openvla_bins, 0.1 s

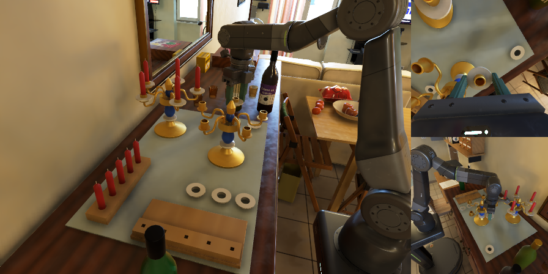R 107 -131 919, -6 85 53, 77 -30 56, 57. Base. Camera 563, 4 -84 -54

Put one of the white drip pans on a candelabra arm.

128 128 128 128 128 128 159 128 128 128
